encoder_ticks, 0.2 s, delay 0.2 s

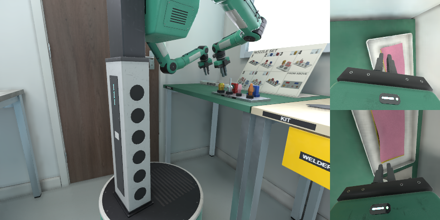R joints 69 2 -86 65 48 -79 -8, 707 63 895, 37 -8 -93, 89 -25 38, 12. L joints 34 1 -1 80 -4 -86 57, 761 273 899, 47 9 -88, 76 -55 35, 12. Torso joints 713. Base. Camera -440 -690 941, 59 77 -24, 79 -61 1
2838,2069,1071,2790,2593,1145,1958,12,2438,2058,2040,2954,2000,1075,2699,12,713,0,0,2048

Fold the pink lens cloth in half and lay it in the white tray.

2840,2080,1073,2850,2589,1111,1991,52,2414,2063,2045,3016,2004,1036,2691,52,713,0,0,2048
